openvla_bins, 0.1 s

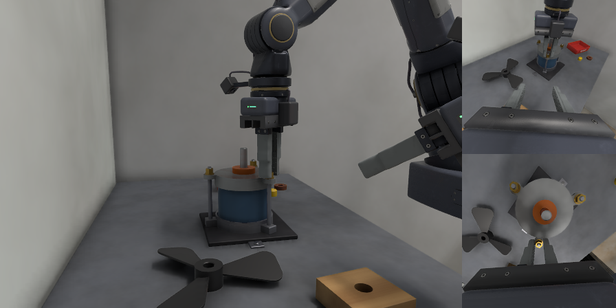R 65 26 576, 1 99 15, 57 -13 81, 17. L 188 11 426, -64 44 63, 65 -12 75, 56. Base. Camera 235, -1 -99 -15

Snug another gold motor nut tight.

128 128 128 128 128 128 52 128 128 128 128 128 128 129 128 128 128
